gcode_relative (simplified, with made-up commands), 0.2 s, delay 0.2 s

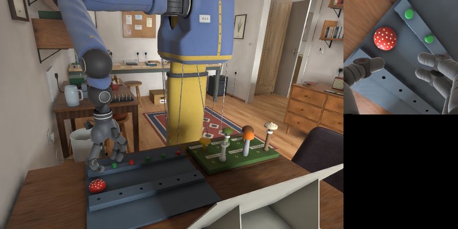R 637 -687 845, -1 2 -100, -68 74 2, 57, tips 0 -40 165, 15 39 166, -15 39 166. Base. Camera 1310 -721 1293, -86 35 -36, 37 93 3

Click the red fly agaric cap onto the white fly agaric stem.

G91 G1 X1.3 Y-11.2 Z-14.2 A0.0 B0.0 C0.0 S56.1
